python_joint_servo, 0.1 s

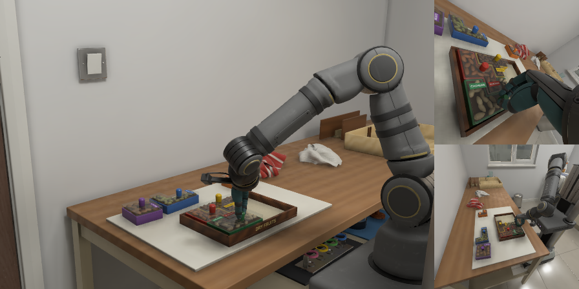R joints -2 16 43 118 -57 70 131, 401 148 65, 8 -4 -100, 58 -81 8, 7, tips 12 30 104, 19 47 105, 5 52 105. Torso joints 448. Base. Camera -282 884 498, 70 -67 -25, -69 -72 1
arm.servo_j([-0.041, 0.275, 0.758, 2.065, -0.987, 1.228, 2.280])
arm.gripper.move(0.007)
arm.move_thumb(0.012, 0.030, 0.104)
arm.move_index(0.019, 0.047, 0.105)
arm.move_middle(0.005, 0.052, 0.105)
torso.move(0.448)
base.move(0.000, 0.000, 0.000)

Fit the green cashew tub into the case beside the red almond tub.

arm.servo_j([-0.041, 0.276, 0.758, 2.065, -0.988, 1.229, 2.281])
arm.gripper.move(0.000)
arm.move_thumb(0.013, 0.046, 0.098)
arm.move_index(0.019, 0.043, 0.104)
arm.move_middle(0.005, 0.040, 0.099)
